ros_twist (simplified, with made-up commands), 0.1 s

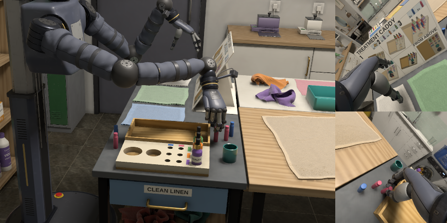R 695 -246 57, 0 0 -100, 37 -93 0, 5, tips 16 36 124, 24 55 125, 6 58 126, -9 40 59, -21 40 54. L 531 302 200, 0 0 -100, -100 0 0, 96, tips 15 12 123, 21 -106 124, 4 -106 125, -13 -107 122, -28 -104 102. Base. Camera 656 -1675 689, -9 92 -38, 99 11 4

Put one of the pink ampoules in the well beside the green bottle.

right_twist: {linear: {x: 0.001, y: 0.000, z: 0.052}, angular: {x: 0.00, y: 0.00, z: 0.00}}
right_gripper: {position: 0.000}
right_thumb: {thumb_x: 0.000, thumb_y: 0.000, thumb_z: 0.000}
right_index: {index_x: 0.000, index_y: 0.000, index_z: 0.000}
right_middle: {middle_x: 0.000, middle_y: 0.000, middle_z: 0.000}
right_ring: {ring_x: 0.000, ring_y: 0.000, ring_z: 0.000}
right_little: {little_x: -0.003, little_y: 0.008, little_z: -0.012}
left_twist: {linear: {x: 0.000, y: 0.000, z: 0.000}, angular: {x: 0.00, y: 0.00, z: 0.00}}
left_gripper: {position: 0.096}
left_thumb: {thumb_x: 0.000, thumb_y: 0.000, thumb_z: 0.000}
left_index: {index_x: 0.000, index_y: 0.000, index_z: 0.000}
left_middle: {middle_x: 0.000, middle_y: 0.000, middle_z: 0.000}
left_ring: {ring_x: 0.000, ring_y: 0.000, ring_z: 0.000}
left_little: {little_x: 0.000, little_y: 0.000, little_z: 0.000}
cmd_vel: {linear: {x: 0.000, y: 0.000}, angular: {z: 0.00}}
